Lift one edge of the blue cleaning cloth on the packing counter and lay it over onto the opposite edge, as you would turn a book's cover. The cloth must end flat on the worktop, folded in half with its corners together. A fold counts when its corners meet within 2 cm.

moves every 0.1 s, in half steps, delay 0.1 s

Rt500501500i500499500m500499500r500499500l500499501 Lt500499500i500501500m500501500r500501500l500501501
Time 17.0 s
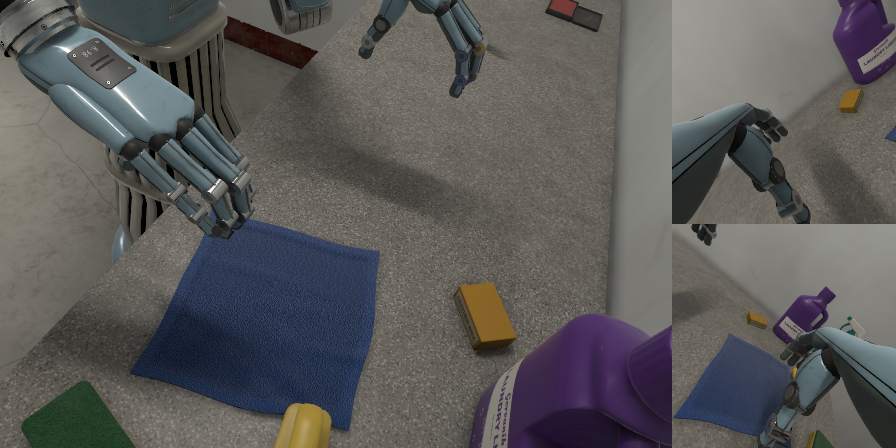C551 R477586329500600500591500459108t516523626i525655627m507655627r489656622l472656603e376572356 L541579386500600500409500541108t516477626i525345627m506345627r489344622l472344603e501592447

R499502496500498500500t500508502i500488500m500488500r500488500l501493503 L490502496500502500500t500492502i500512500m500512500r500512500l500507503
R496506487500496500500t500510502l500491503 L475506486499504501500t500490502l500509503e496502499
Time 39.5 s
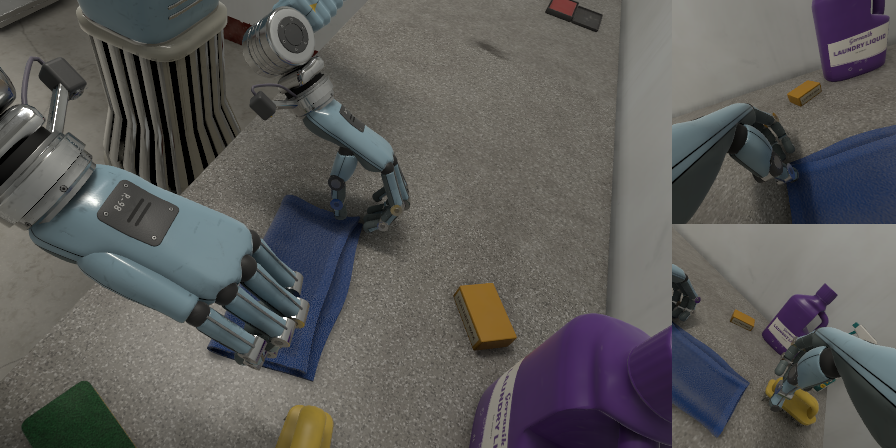C551 R493588297500600500598500480036t516563627i525615627m506615628r489616622l472618606e399567342 L529617352486595471402492520031t517433627i525385628m506387627r489386623l472384607e522551442

L492444508t499504500
L482426518t500499499m500499500e516450513
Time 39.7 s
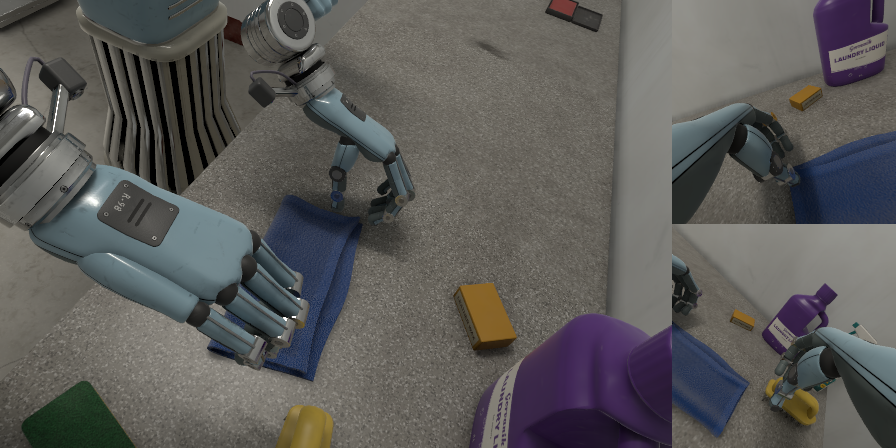C551 R493588297500600500598500480036t516563627i525615627m506615628r489616622l472618606e399567342 L528611353486595471402491520038t516439629i525384627m506385627r489385623l473381606e523548443

L473414527t500499498e514444511
L467422532e513446516
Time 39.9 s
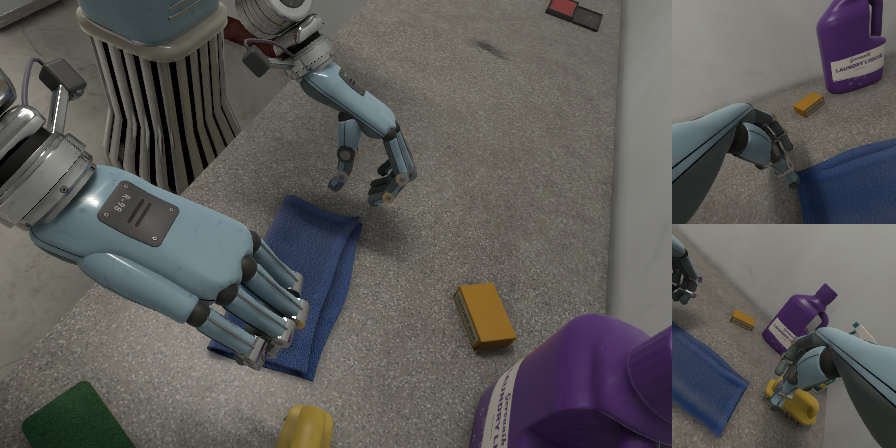C551 R493588297500600500598500480036t516563627i525615627m506615628r489616622l472618606e399567341 L525602356486595471402492520036t516437628i525384627m506385627r489384623l473381606e525541444

L465436532
L470452527
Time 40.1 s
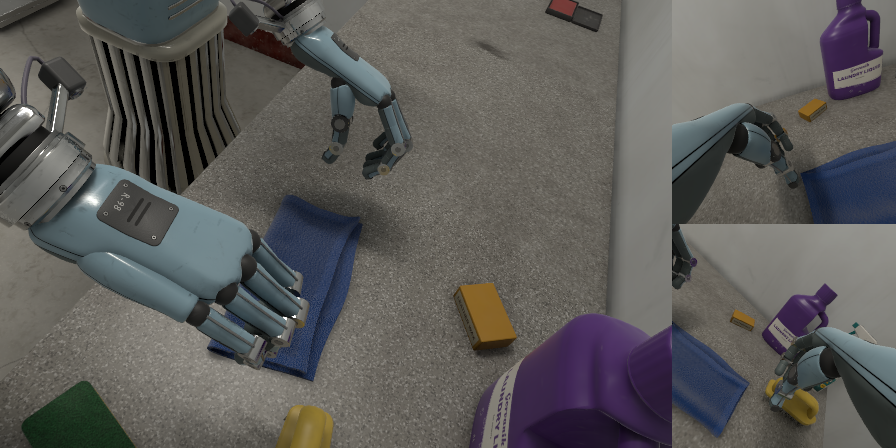C551 R493587297500600500598500480036t516563627i525615627m506615628r489616622l472618606e399567341 L521594359486595471402492520037t516438627i525384627m506385627r489384623l473381606e526536446

L479468521
L487484513
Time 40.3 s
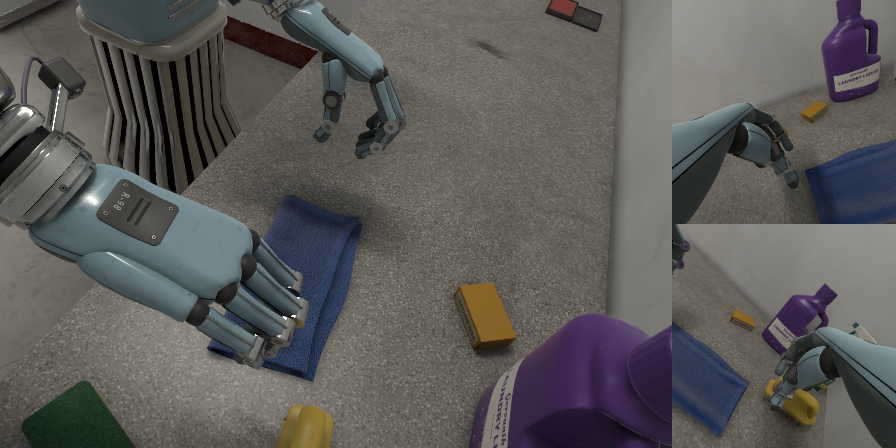C551 R493588297500600500598500480036t516563627i525615627m506615628r489616622l472618606e399567342 L519590362486595471402492520037t516438627i525384627m506385627r489384623l473381606e526534447

hold
hold
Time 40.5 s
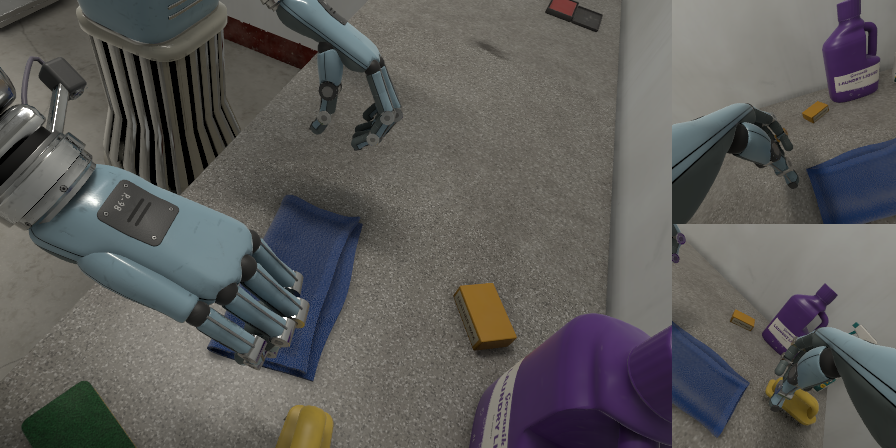C551 R493588297500600500598500480036t516563627i525615627m506615628r489616622l472618606e399567342 L518590362486595471402492520037t516438627i525384627m506385627r489384623l473381606e526534447

L500500500
L499502499
L500516489503506500500
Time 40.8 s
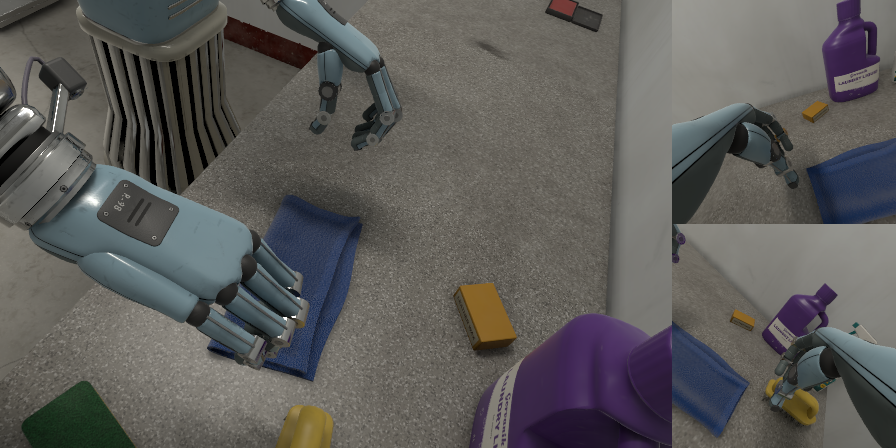C551 R493588297500600500598500480036t516563627i525615627m506615628r489616622l472618606e399567342 L518590362486595471402491520037t516438627i525384627m506385627r489384623l473381606e526534447

L503534475507512499500
L507556467510516499500
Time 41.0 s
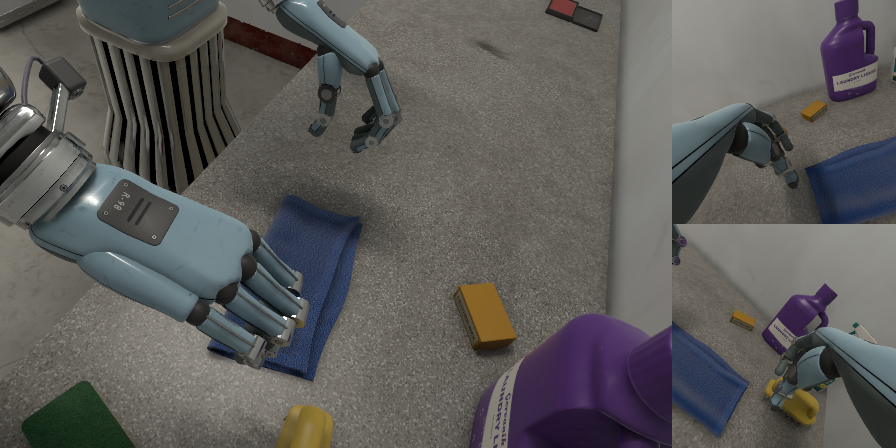C551 R493587297500600500598500480036t516563627i525615627m506615628r489616622l472618606e399567342 L518592360485595474403491523037t516438627i525384627m506385627r489384623l473381606e525536445

L510572465513518499500
L511580472514520500500e486538483
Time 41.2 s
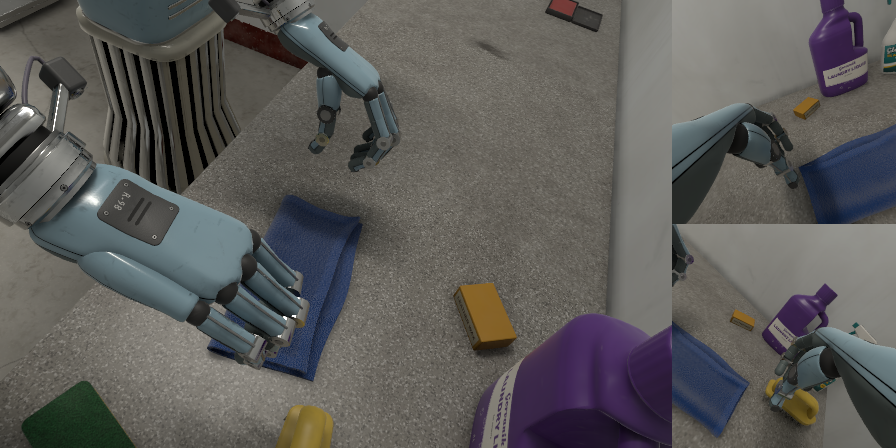C551 R493588297500600500598500480036t516563627i525615627m506615628r489616622l472618606e399567342 L519600357484596479405490529037t516438627i525384627m506385627r489384623l473381606e524540443

L514582483513520499500e492534492
L516572496507514499500
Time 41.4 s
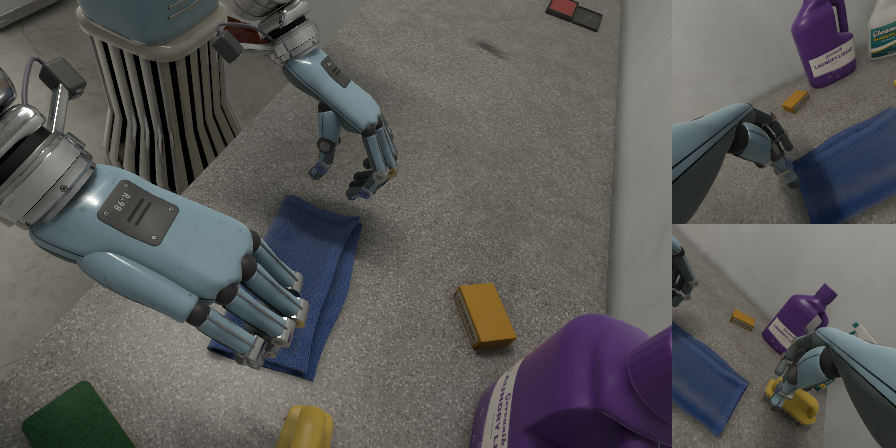C551 R493588297500600500598500480036t516563627i525615627m506615628r489616622l472618606e399567341 L520609354482597486407488536037t516438627i525384627m506385627r489384623l473381606e522544442

L513556501503508500500
L510538504
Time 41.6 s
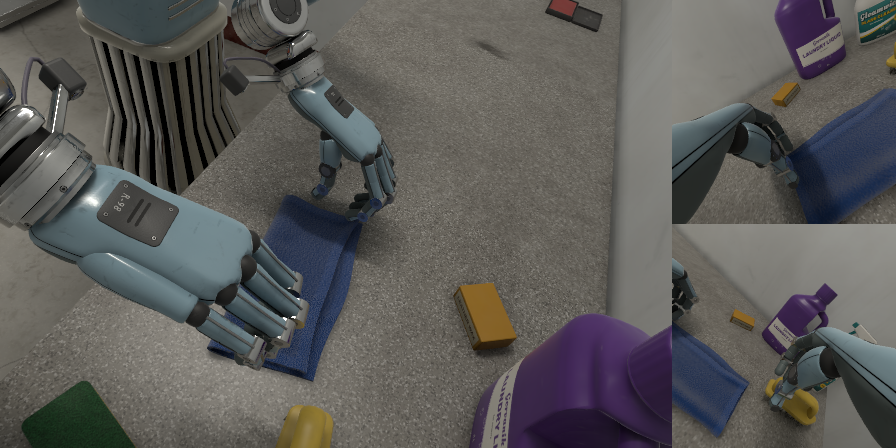C551 R493588297500600500598500480036t516563627i525615627m506615628r489616622l472618606e399567341 L522616354482598489409488540037t516438627i525384627m506385627r489384623l473381606e522548442

L507522504
L504510504
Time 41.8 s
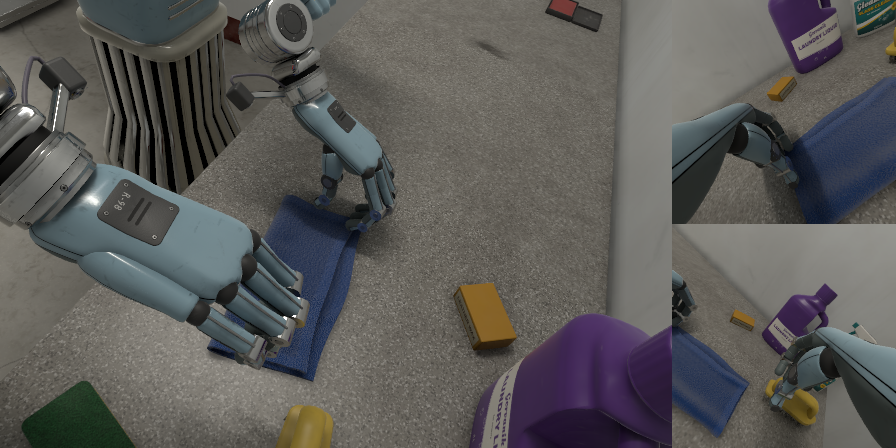C551 R493587297500600500598500480036t516563627i525615627m506615628r489616622l472618606e399567341 L522620354482598490409487540037t516438627i525384627m506385627r489384623l473381606e523549443

hold
hold
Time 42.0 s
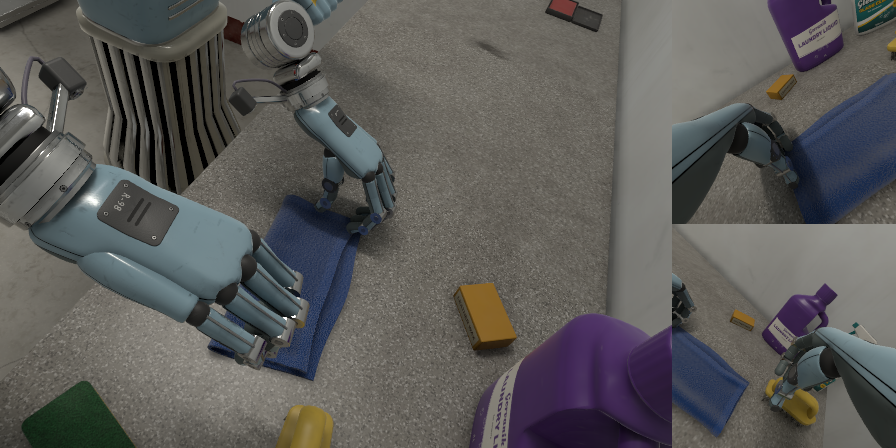C551 R493587297500600500598500480036t516563627i525615627m506615628r489616622l472618606e399567341 L523620354482598489409488540037t516438627i525384627m506385627r489384623l473381606e523550443

Lm501500501
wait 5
L500498500
L500490500m499500500
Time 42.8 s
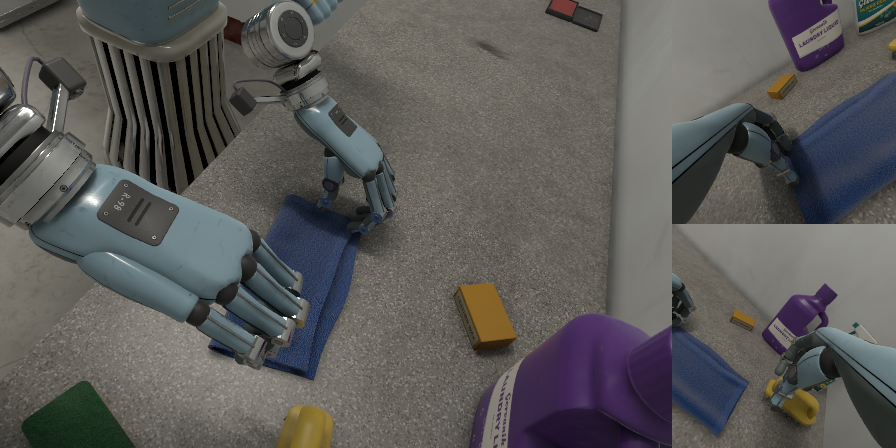C551 R493588297500600500598500480036t516563627i525615627m506615628r489616622l472618606e399567341 L523620354482598489409488540037t516438627i525384627m507385627r489384623l473381606e523549443

L499478501
L499458504
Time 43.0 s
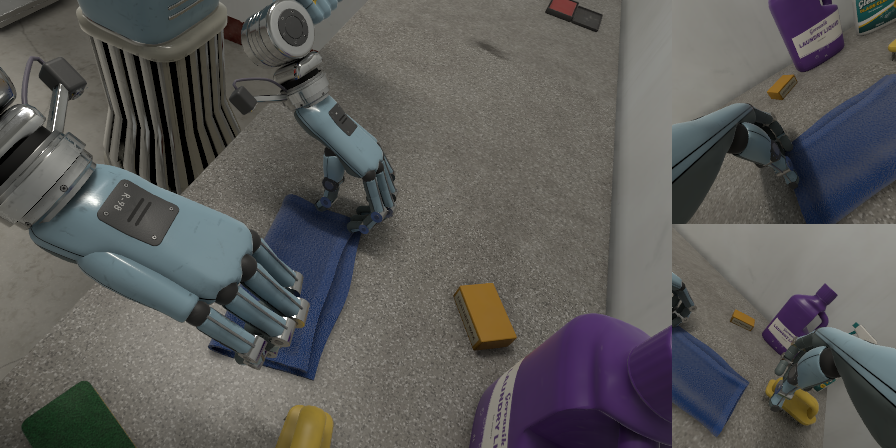C551 R493588297500600500598500480036t516563627i525615627m506615628r489616622l472618606e399567341 L523619354482598489409488540037t516438627i525384627m507385627r489384623l473381606e523548443

L496440507e508458506
L490422516e511444511
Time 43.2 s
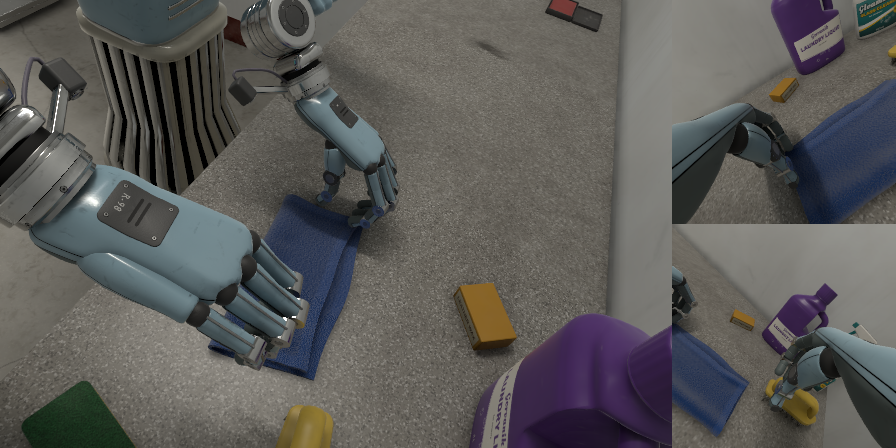C551 R493588297500600500598500480036t516563627i525615627m506615628r489616622l472618606e399567341 L523614355482598489409488540037t516438627i525384627m506385627r489384623l473381606e524544444

L484412524501500499500
L483418528
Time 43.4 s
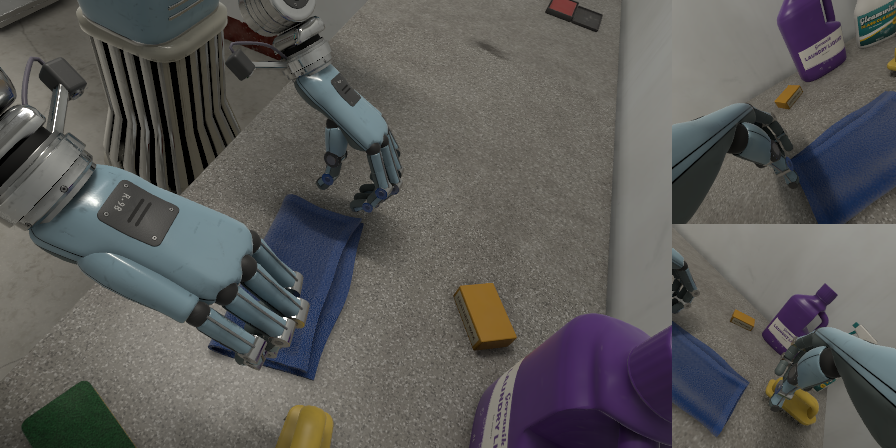C551 R493587297500600500598500480036t516563627i525615627m506615628r489616622l472618606e399567342 L521604357482598489409488540037t516438627i525384627m506385627r489384623l473381606e526538445

L482432530
L483448525
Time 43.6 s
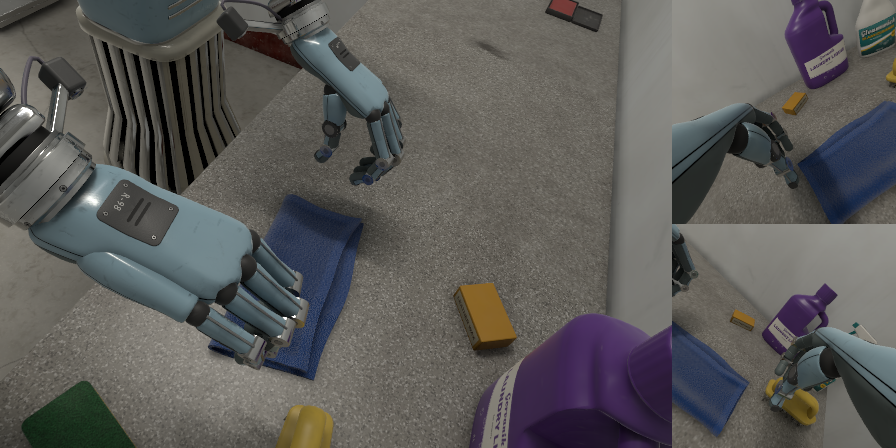C551 R493588297500600500598500480036t516563627i525615627m506615628r489616622l472618606e399567342 L519596360483598489409489540037t516438627i525384627m506385627r489384623l473381606e527533448

L487462518
L492480511
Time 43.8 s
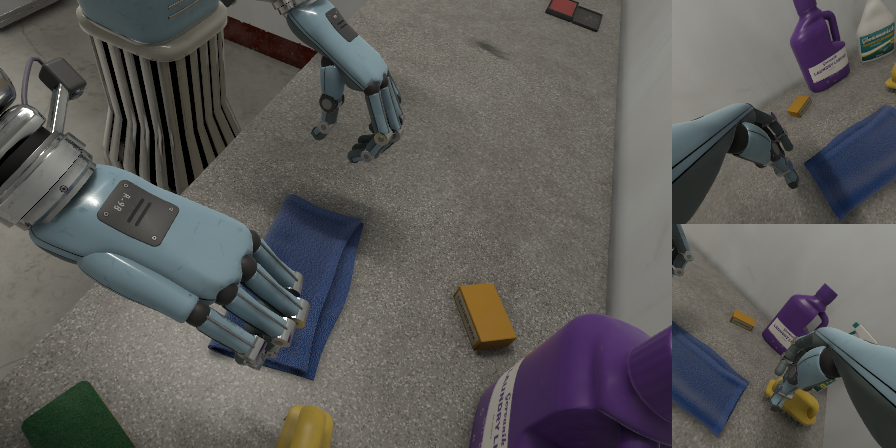C551 R493588297500600500598500480036t516563627i525615627m506615628r489616622l472618606e399567342 L518591362483598489409488540037t516438627i525384627m506385627r489384623l473381606e527531449

hold
hold
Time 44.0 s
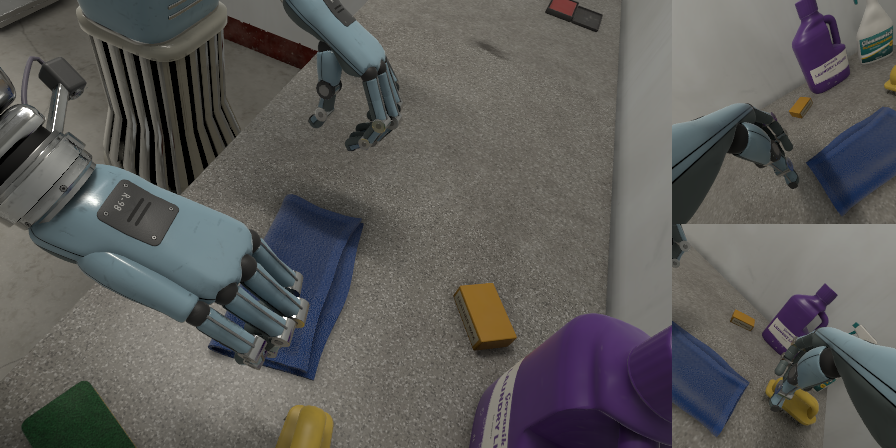C551 R493587297500600500598500480036t516563627i525615627m506615628r489616622l472618606e399567342 L517589363483598490409488540037t516438627i525384627m506385627r489384623l473381606e528530449

hold
hold
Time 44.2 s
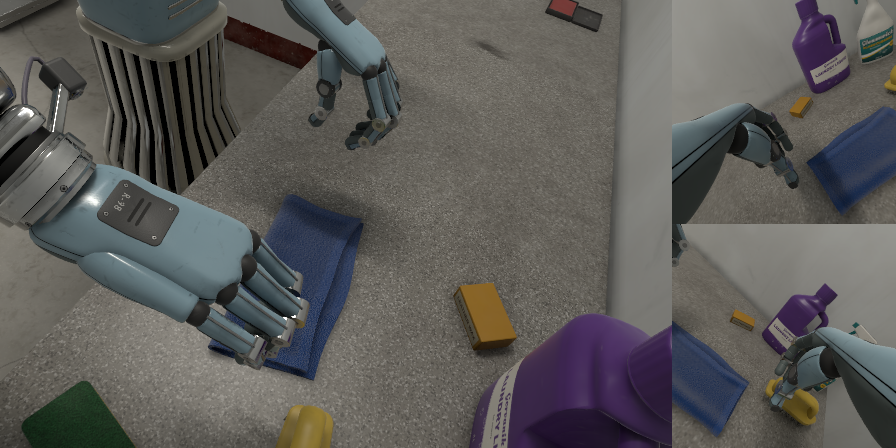C551 R493588297500600500598500480036t516563627i525615627m506615628r489616622l472618606e399567342 L517589363483598490409488540037t516438627i525384627m506385627r489384623l473381606e528530449

hold
hold
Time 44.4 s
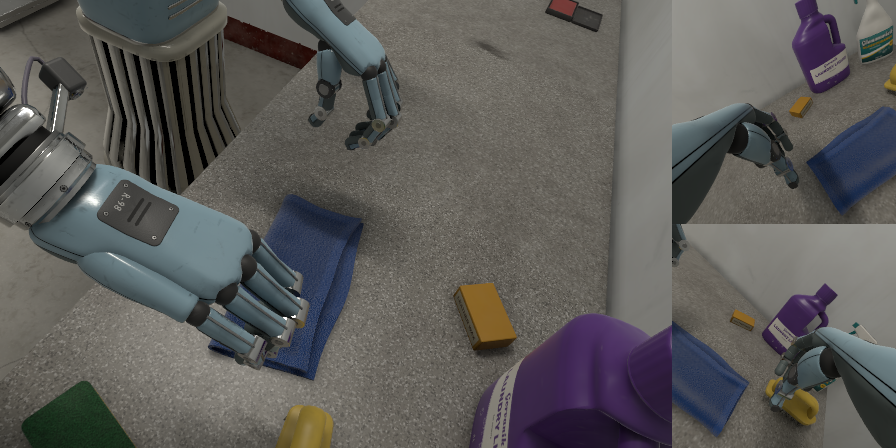C551 R493587297500600500598500480036t516563627i525615627m506615628r489616622l472618606e399567342 L517589363483598490409488540037t516438627i525384627m506385627r489384623l473381606e528530449

hold
hold
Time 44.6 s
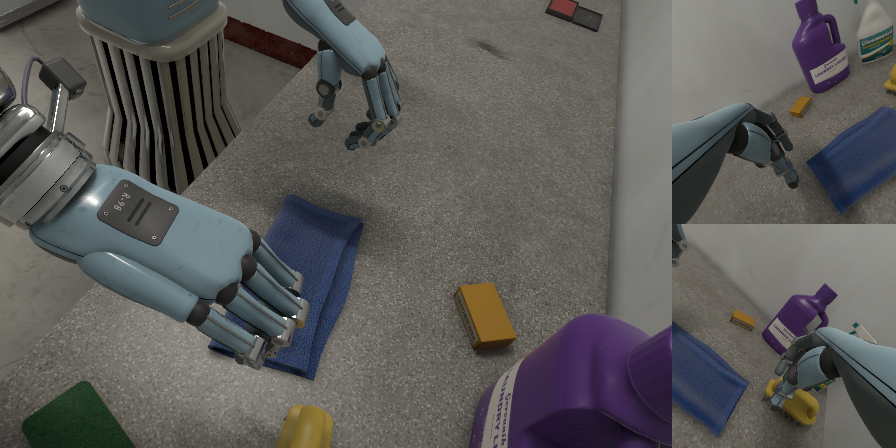C551 R493588297500600500598500480036t516563627i525615627m506615628r489616622l472618606e399567342 L517589363483598490409488540037t516438627i525384627m506385627r489384623l473381606e528530449

hold
hold
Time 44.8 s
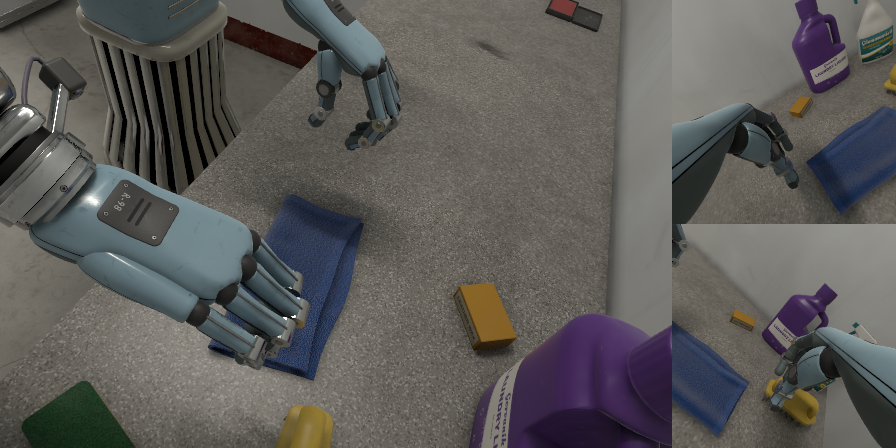C551 R493588297500600500598500480036t516563627i525615627m506615628r489616622l472618606e399567342 L517589363483598490409488540037t516438627i525384627m506385627r489384623l473381606e528530449

done
